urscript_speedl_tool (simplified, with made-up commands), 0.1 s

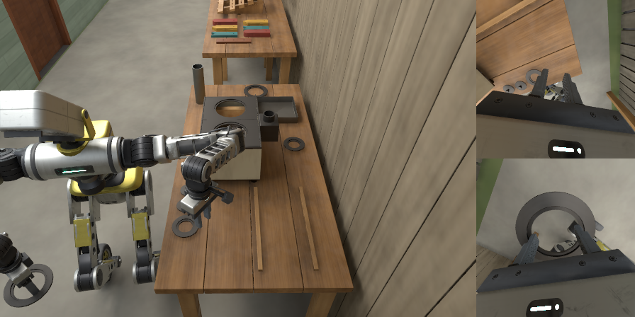R -664 1001 508, 0 100 0, -80 0 60, 71. L -109 808 610, 0 100 -1, -57 -1 -82, 30. Base. Camera 1065, 0 68 73, 100 1 0

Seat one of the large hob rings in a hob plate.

right: speedl(in_tool([0.000, 0.000, 0.000, 0.00, 0.00, 0.00]), a=5)
right: rq_move(82)
left: speedl(in_tool([0.000, 0.000, 0.000, 0.00, 0.00, 0.00]), a=5)
left: rq_move(186)
set_base([-0.040, 0.000, -0.01])
